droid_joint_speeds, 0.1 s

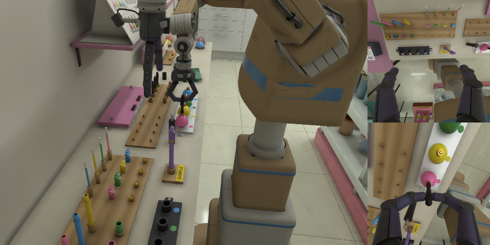R joints 91 27 -114 115 -68 -9 -21, 314 -206 126, 0 0 -100, -96 -28 0, 8, tips 0 -12 129, 0 12 130. L joints 135 30 -106 110 -84 38 -103, 342 226 409, 0 0 -100, 0 -100 0, 126, tips 0 75 146, 0 -74 147. Torso joints 624. Base. Camera 216 854 677, 7 -85 -52, -99 -10 3

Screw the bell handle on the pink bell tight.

[-0.16, 0.05, 0.23, -0.01, -0.20, -0.07, 2.03, 1.00, 0.000, 0.000, 0.000, 0.000, 0.000, 0.000, 0.00, 0.00, 0.00, 0.00, 0.00, 0.00, 0.00, 0.00, 0.000, 0.000, 0.000, 0.000, 0.000, 0.000, -0.001, 0.000, 0.000, 0.00]
